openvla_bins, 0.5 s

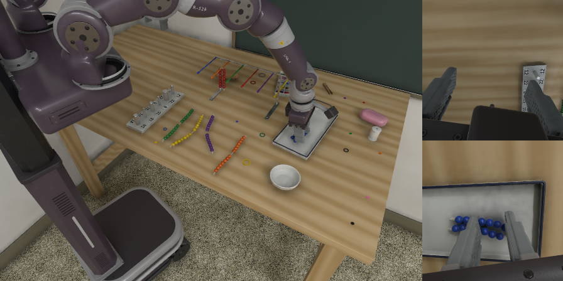R 288 -21 922, 22 66 72, -50 71 -50, 34. L -208 -448 1098, 3 71 70, 68 50 -53, 94. Base. Camera 1478, -3 -71 -70

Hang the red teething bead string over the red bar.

122 69 76 128 127 129 91 128 128 128 128 128 128 255 128 128 128
